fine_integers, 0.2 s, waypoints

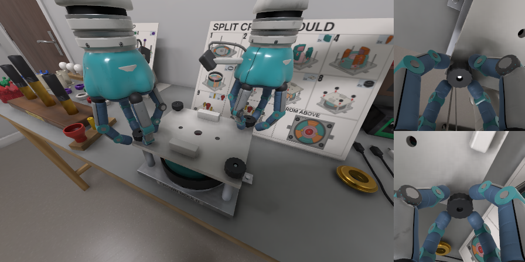R 386 -105 104, 0 -1 -100, 64 -77 1, 33, tips 0 -23 123, 23 0 123, 0 23 123, -23 0 124. L 344 101 104, 0 0 -100, 66 -75 0, 32, tips 0 23 124, 23 0 123, 0 -23 123, -23 0 123. Base. Head 0 38. Camera 163 0 250, 78 0 -62, 0 -100 0
38558,-10454,10409,29439,10687,-96,3288,0,-2310,12281,2332,0,12313,0,2318,12282,-2319,0,12359,34419,10069,10424,29350,11097,-49,3215,0,2284,12363,2297,0,12312,0,-2271,12331,-2303,0,12310,0,0,0,16,6674

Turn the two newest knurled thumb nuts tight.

38553,-10475,10470,26155,17313,-31,3311,0,-2313,12276,2395,0,12314,0,2330,12278,-2242,0,12351,34388,10068,10474,25892,17725,-55,3208,0,2292,12361,2308,0,12307,0,-2214,12325,-2314,0,12305,-11,-2,-2,18,6674
